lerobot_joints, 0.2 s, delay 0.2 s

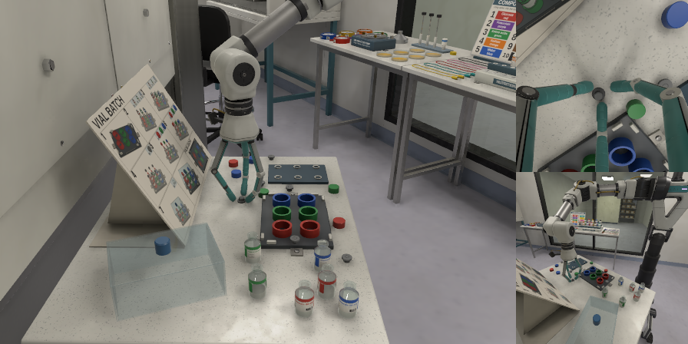R joints 86 72 -119 79 -85 58 4, 466 -503 14, 0 0 -100, -100 -2 0, 26, tips 0 -20 200, 17 10 200, -17 10 200. Torso joints 490. Base. Camera 709 395 536, -27 -85 -45, -95 31 -1
{"j1.pos": 86.2, "j2.pos": 72.0, "j3.pos": -118.6, "j4.pos": 78.6, "j5.pos": -84.6, "j6.pos": 58.0, "j7.pos": 4.1, "grip.pos": 15, "thumb_x.pos": 0.0, "thumb_y.pos": -19.8, "thumb_z.pos": 199.7, "index_x.pos": 16.6, "index_y.pos": 9.8, "index_z.pos": 199.9, "middle_x.pos": -17.0, "middle_y.pos": 9.8, "middle_z.pos": 199.7, "t1.pos": 489.7, "forward.pos": 0.0, "left.pos": 0.0, "turn_left.pos": 0.0}

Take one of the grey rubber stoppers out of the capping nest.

{"j1.pos": 86.1, "j2.pos": 72.0, "j3.pos": -118.5, "j4.pos": 78.5, "j5.pos": -84.6, "j6.pos": 58.0, "j7.pos": 3.9, "grip.pos": 16, "thumb_x.pos": 0.0, "thumb_y.pos": -20.0, "thumb_z.pos": 199.8, "index_x.pos": 16.9, "index_y.pos": 10.0, "index_z.pos": 200.0, "middle_x.pos": -17.1, "middle_y.pos": 9.6, "middle_z.pos": 199.9, "t1.pos": 489.6, "forward.pos": 0.0, "left.pos": -0.1, "turn_left.pos": 0.0}
